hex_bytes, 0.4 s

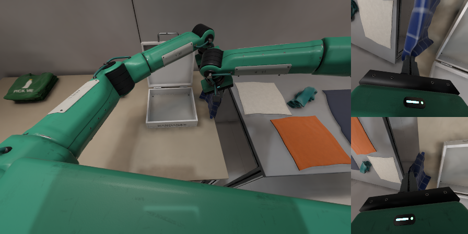R 197 451 430, 39 90 20, -91 40 -4, 2. L 188 451 602, 39 91 16, -91 40 -4, 2. Base. Head 8 55. Camera 1472, 0 82 57, 100 0 0

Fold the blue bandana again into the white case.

7E5A4E78D88A7F77F2FFF7EDA4A7888957F37EEFD2800800800800800
